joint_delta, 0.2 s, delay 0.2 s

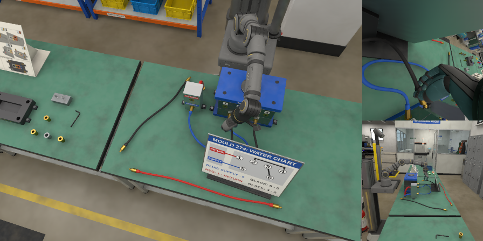R joints -18 49 -15 53 -11 79 60, 584 42 151, -34 12 -93, 54 -79 -30, 10, tips 12 26 105, 19 49 106, 4 48 105. Torso joints 582. Base. Camera 1067 21 1268, -37 -17 -91, -27 96 -7

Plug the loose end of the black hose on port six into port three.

R471534508456561578664490t502520493i498487495m500493497 B500500500
